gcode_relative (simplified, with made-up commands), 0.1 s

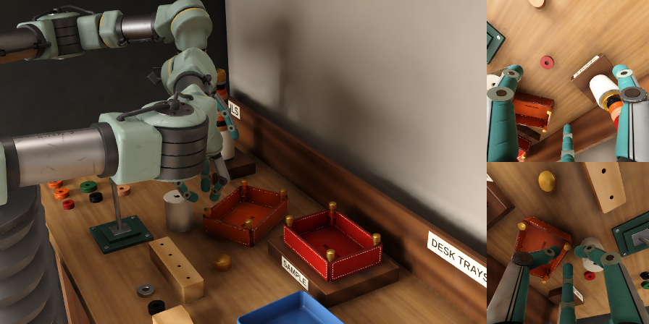R 496 153 98, 6 7 -100, -65 76 1, 26, tips 0 -22 147, 18 10 146, -18 10 147. L 534 358 134, 0 0 -100, 4 100 0, 142, tips 0 82 147, 71 -41 147, -71 -41 147. Base. Camera 275 -928 686, 24 87 -43, 96 -29 -4

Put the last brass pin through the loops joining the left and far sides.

T1 G91 G1 X-4.7 Y-4.3 Z13.6 A-0.6 B0.8 C0.0 S26.4
